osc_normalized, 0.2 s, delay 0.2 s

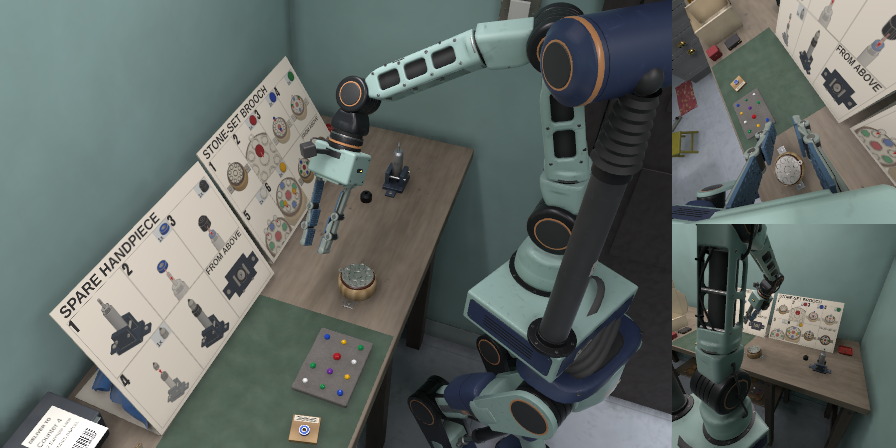R 320 367 1029, -18 53 -83, 98 18 -10, 31. Camera -383 925 1914, 55 -47 -69, -66 -76 0

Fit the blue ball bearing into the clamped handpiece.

[-0.217, 0.217, -0.001, 0.073, 0.032, 0.145, 0.55]
